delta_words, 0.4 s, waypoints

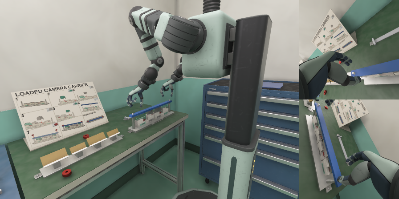R 116 243 1035, -1 100 0, -98 -1 21, 46, tips 13 10 105, 20 69 106, 6 69 105, -8 34 55. L -87 244 814, 0 100 -1, 98 0 -21, 46, tips 13 -10 105, 20 -68 106, 5 -68 105, -8 -34 55. Base. Camera 391, -1 25 97, 100 4 0

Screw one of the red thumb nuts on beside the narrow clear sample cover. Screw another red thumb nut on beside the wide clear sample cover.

R right 1 down 1 tipaway 0 open 1t500500500i500500500m500500500r500500500 L right 1 tipaway 0 close 1t500500500i500500500m500500500r500500500 B502502502
